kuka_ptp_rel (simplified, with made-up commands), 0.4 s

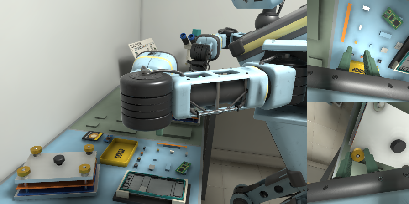R joints 126 47 -99 132 -91 84 -52, 378 -176 846, 0 -1 -100, 68 74 -1, 29. L joints 119 52 -90 130 -92 90 -85, 395 200 850, -1 0 -100, -29 96 0, 27. Torso joints 342. Base. Camera 113 894 1221, 38 -86 -35, -91 -42 3

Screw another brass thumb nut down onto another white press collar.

R: PTP_REL {A1 -1.03, A2 0.41, A3 1.07, A4 0.26, A5 -0.55, A6 0.38, A7 47.90}
R: GRIP(19.5)
